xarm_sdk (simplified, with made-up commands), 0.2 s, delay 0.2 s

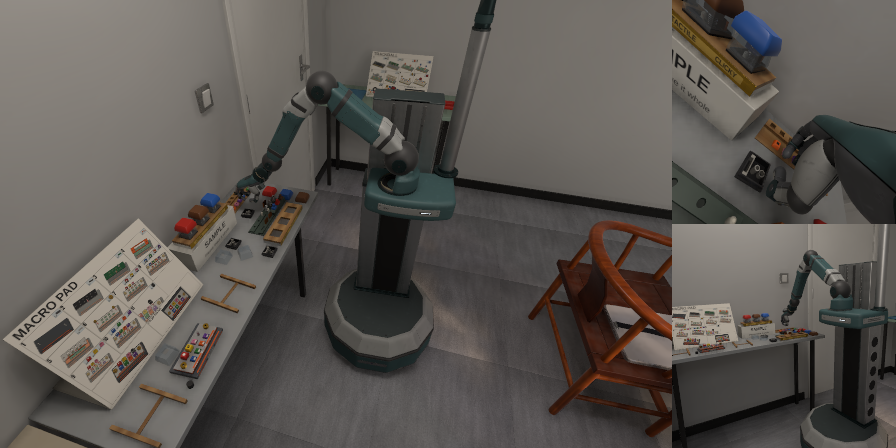R 38 -598 812, 2 -5 -100, -10 -99 5, 7, tips 18 31 106, 18 63 108, 7 43 74. Base. Camera 1105 -23 1691, -74 -14 -65, -19 98 1
arm.set_servo_cartesian([37.7, -598.0, 811.8, 177.2, -1.6, -5.7])
arm.set_gripper_position(65)
arm.move_thumb(18.1, 30.8, 106.3)
arm.move_index(18.1, 63.3, 107.7)
arm.move_middle(6.7, 43.1, 73.6)
base.move(0.0, 0.0, 0.0)

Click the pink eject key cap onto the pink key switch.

arm.set_servo_cartesian([-7.7, -668.8, 791.1, 176.9, 0.2, -6.5])
arm.set_gripper_position(72)
arm.move_thumb(18.1, 30.6, 106.3)
arm.move_middle(6.7, 43.0, 73.7)
base.move(-0.1, 0.0, 0.0)
